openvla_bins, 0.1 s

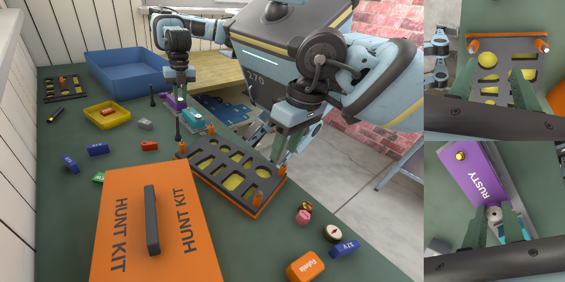R -124 -166 774, -7 79 62, 95 -14 28, 20. L 163 21 447, -6 78 62, -83 31 -47, 45. Base. Camera 419, 7 -78 -62

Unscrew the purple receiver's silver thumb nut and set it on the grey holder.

128 128 128 131 97 103 1 128 128 128 128 128 128 105 128 128 128
